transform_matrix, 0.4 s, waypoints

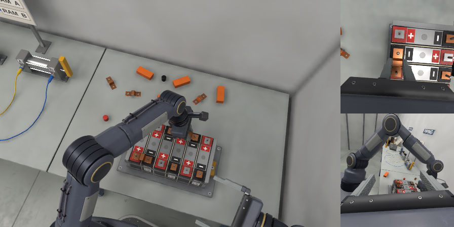R 305 -122 382, 4 99 -14, 92 2 38, 110. L 541 11 159, 6 -34 -94, -99 -16 0, 23. Base. Camera 164 -43 1099, 41 15 -90, 42 -91 4
right matrix: -0.380 0.924 0.041 0.305 0.144 0.016 0.989 -0.122 0.914 0.381 -0.139 0.382; gripper: 0.110
left matrix: 0.153 -0.987 0.058 0.541 -0.927 -0.163 -0.337 0.011 0.342 -0.002 -0.940 0.159; gripper: 0.023
base: 0.000 0.000 0.000

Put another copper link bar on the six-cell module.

right matrix: -0.380 0.924 0.041 0.305 0.145 0.016 0.989 -0.122 0.913 0.382 -0.140 0.382
left matrix: 0.153 -0.987 0.057 0.541 -0.928 -0.164 -0.335 0.011 0.340 -0.001 -0.940 0.166; gripper: 0.044
